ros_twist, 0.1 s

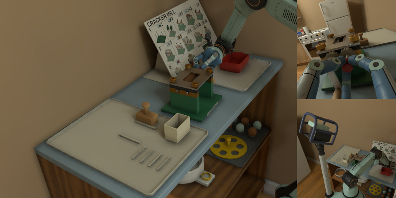R 449 -182 103, 31 95 -2, 67 -23 -71, 14, tips 0 -10 145, 11 6 145, -19 11 146. Base. Camera 300 1037 713, 26 -82 -52, -97 -25 -9

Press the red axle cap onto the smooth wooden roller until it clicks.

twist: {linear: {x: 0.004, y: 0.008, z: 0.000}, angular: {x: 0.00, y: 0.00, z: 0.00}}
gripper: {position: 0.000}
thumb: {thumb_x: 0.000, thumb_y: 0.000, thumb_z: 0.000}
index: {index_x: 0.000, index_y: 0.000, index_z: 0.000}
middle: {middle_x: 0.000, middle_y: 0.000, middle_z: 0.000}
cmd_vel: {linear: {x: 0.000, y: 0.000}, angular: {z: 0.00}}
